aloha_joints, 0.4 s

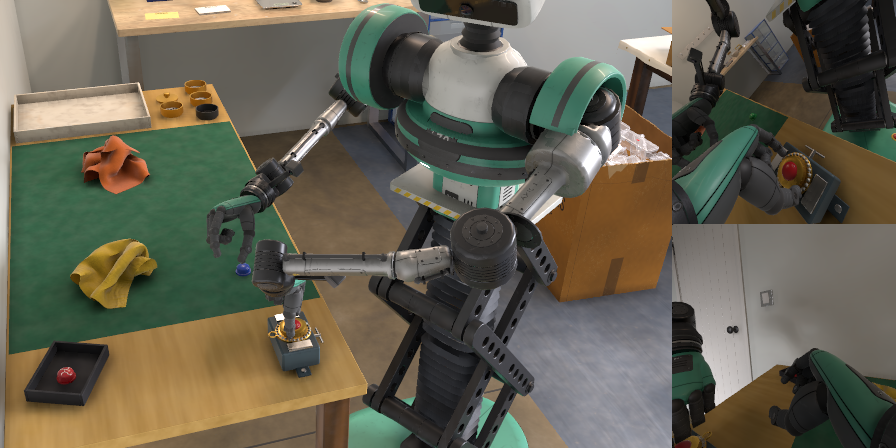R joints -46 37 13 128 -14 1 91, 384 -261 136, 59 57 -57, 80 -36 48, 21, tips 15 22 124, 15 73 126, 6 43 74, -10 40 66, -22 39 60. L joints 69 5 -86 63 106 -81 -92, 384 -96 69, -1 0 -100, 83 56 -1, 30, tips 16 -17 124, 15 -79 126, 7 -45 63, -10 -43 56, -22 -42 51. Torso joints 320. Base. Camera 1186 706 983, -64 -56 -53, -67 74 2
[1.210, 0.081, -1.508, 1.105, 1.854, -1.407, -1.613, 0.31, 0.016, -0.017, 0.124, 0.015, -0.079, 0.126, 0.007, -0.045, 0.063, -0.010, -0.043, 0.056, -0.022, -0.042, 0.051, -0.799, 0.645, 0.235, 2.242, -0.248, 0.010, 1.596, 0.22, 0.015, 0.022, 0.124, 0.015, 0.073, 0.126, 0.006, 0.043, 0.074, -0.010, 0.040, 0.066, -0.022, 0.039, 0.060, 0.320, 0.000, 0.000, 0.000]

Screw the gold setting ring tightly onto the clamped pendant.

[1.187, 0.380, -1.554, 1.580, 1.550, -0.878, -0.634, 0.38, 0.015, -0.011, 0.124, 0.016, -0.083, 0.126, 0.007, -0.044, 0.072, -0.010, -0.040, 0.063, -0.021, -0.040, 0.057, -0.798, 0.644, 0.234, 2.241, -0.249, 0.010, 1.596, 0.22, 0.015, 0.022, 0.124, 0.015, 0.073, 0.126, 0.006, 0.043, 0.074, -0.010, 0.040, 0.066, -0.021, 0.039, 0.060, 0.320, 0.000, 0.000, 0.000]
